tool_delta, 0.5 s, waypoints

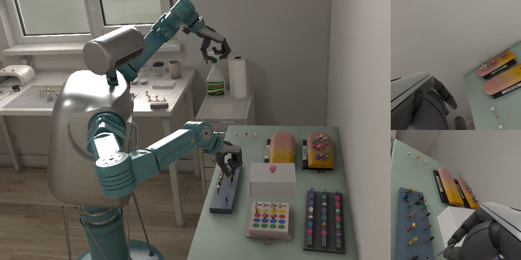R 41 786 1237, 5 100 3, 84 -6 54, 0, tips 15 37 124, 16 55 126, 6 44 70. L 29 543 1622, 0 100 0, -100 0 -10, 8, tips 18 -31 106, 18 -63 108, 6 -43 74. Base. Camera 879, -4 45 89, 100 9 0

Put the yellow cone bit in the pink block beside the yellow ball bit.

R405506479500500500501t500505499i501495499m500500500 L500500500500500500501i501500500m500500500 B500500500
